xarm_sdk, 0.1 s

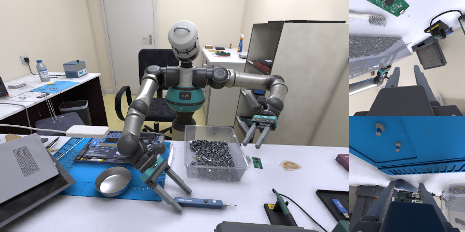R 642 6 14, 33 76 -57, -92 40 1, 56. L 480 236 111, 76 -57 -31, 64 71 28, 33. Camera 992 -1 472, -89 -6 -46, -7 100 1
right.set_servo_cartesian([641.7, 5.6, 14.0, 179.3, 55.4, -114.1])
right.set_gripper_position(593)
left.set_servo_cartesian([480.1, 236.3, 110.9, 138.3, 65.4, 98.9])
left.set_gripper_position(350)

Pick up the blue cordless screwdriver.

right.set_servo_cartesian([641.7, 5.7, 14.1, 179.1, 55.3, -114.3])
right.set_gripper_position(595)
left.set_servo_cartesian([480.5, 236.4, 110.6, 138.3, 65.4, 99.0])
